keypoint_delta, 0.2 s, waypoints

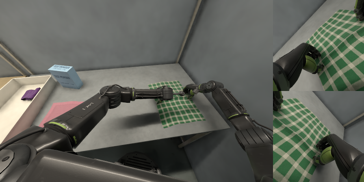R 405 579 463, 0 100 0, -32 0 95, 35, tips 15 19 125, 21 70 126, 4 69 125, -13 69 122, -28 71 109. L 178 579 423, 1 100 1, 3 1 -100, 34, tips 15 -21 125, 21 -70 126, 4 -70 125, -13 -68 122, -28 -73 109. Base. Head 10 49. Camera 1415, 0 75 66, 100 0 0

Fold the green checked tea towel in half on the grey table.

R501505499496499509503500490t500505500i500494500m500495500r500495500l500495500 L499504500500501508500501488t500496500i500507500m500505500r500506500l500505500 B500500500 E499500
